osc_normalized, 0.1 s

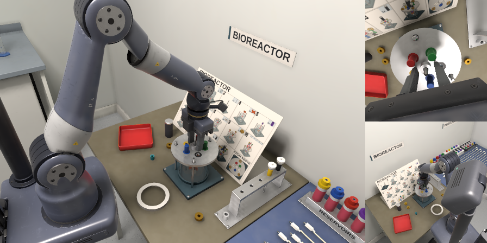R 471 40 161, -1 0 -100, 16 -99 -1, 37. Base. Camera 132 -557 772, 35 72 -60, 91 -42 2

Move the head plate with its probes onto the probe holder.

[0.001, -0.001, -0.011, 0.000, 0.000, 0.000, 0.33, 0.000, 0.000, 0.000]
